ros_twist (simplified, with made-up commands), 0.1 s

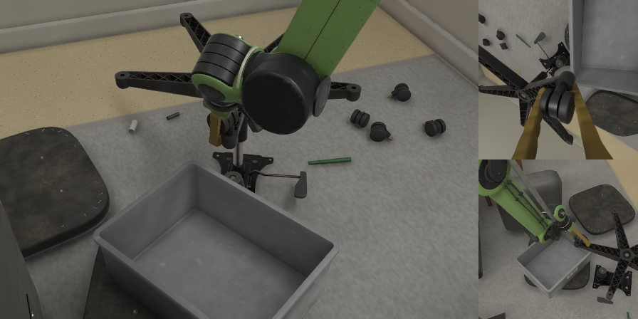R 428 -733 350, -22 -49 -84, 77 44 -46, 43. Camera 763 1 981, -34 -67 -66, -90 44 1

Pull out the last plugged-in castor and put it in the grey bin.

twist: {linear: {x: 0.010, y: 0.003, z: 0.001}, angular: {x: 0.12, y: -0.22, z: -0.01}}
gripper: {position: 0.034}
